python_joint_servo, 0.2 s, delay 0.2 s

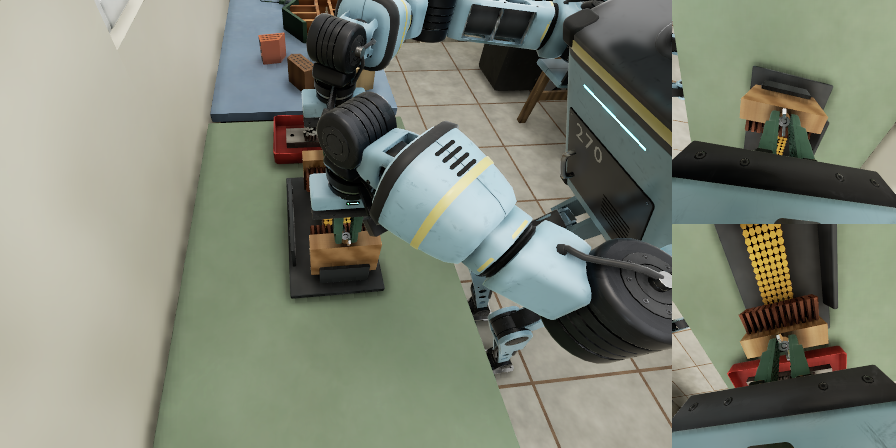R joints 122 17 -82 68 -91 98 -40, 614 -106 130, 0 0 -100, 100 1 0, 15. L joints 123 17 -84 68 -90 97 141, 613 104 130, 0 0 -100, 100 1 0, 15. Torso joints 368. Base. Camera 683 430 596, -10 -60 -80, -99 11 4
right.servo_j([2.128, 0.298, -1.439, 1.183, -1.597, 1.717, -0.695])
right.gripper.move(0.015)
left.servo_j([2.144, 0.297, -1.466, 1.181, -1.571, 1.701, 2.464])
left.gripper.move(0.015)
torso.move(0.368)
base.move(0.000, 0.000, 0.000)

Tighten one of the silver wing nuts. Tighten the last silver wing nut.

right.servo_j([2.124, 0.298, -1.433, 1.180, -1.600, 1.722, -0.232])
right.gripper.move(0.000)
left.servo_j([2.144, 0.294, -1.466, 1.178, -1.577, 1.703, 2.002])
left.gripper.move(0.000)
